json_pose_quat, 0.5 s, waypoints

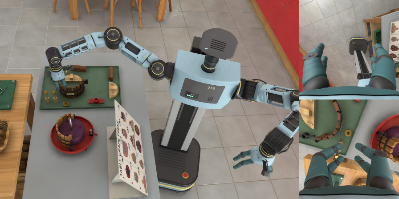R 145 -745 192, 1 1 -100, 78 62 2, 28, tips 19 -22 131, 19 22 131, -19 22 131, -19 -22 131. L 488 227 413, 0 0 -100, 0 -100 0, 112, tips 19 66 131, 19 -66 131, -19 -66 131, -19 66 131. Base. Camera 1073 -200 1453, -61 -3 -79, -19 97 11
{"right": {"position": [0.145, -0.745, 0.192], "rotation": [0.005, 0.436, 0.900, 0.006], "gripper": 0.028, "thumb": [0.019, -0.022, 0.131], "index": [0.019, 0.022, 0.131], "middle": [-0.019, 0.022, 0.131], "ring": [-0.019, -0.022, 0.131]}, "left": {"position": [0.488, 0.227, 0.413], "rotation": [0.000, 1.000, 0.000, -0.001], "gripper": 0.112, "thumb": [0.019, 0.066, 0.131], "index": [0.019, -0.066, 0.131], "middle": [-0.019, -0.066, 0.131], "ring": [-0.019, 0.066, 0.131]}, "base": [0.000, 0.000, 0.000]}

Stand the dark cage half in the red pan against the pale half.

{"right": {"position": [0.077, -0.723, 0.164], "rotation": [-0.003, 0.586, 0.810, -0.002]}, "left": {"position": [0.488, 0.228, 0.413], "rotation": [0.000, 1.000, 0.000, 0.000]}}
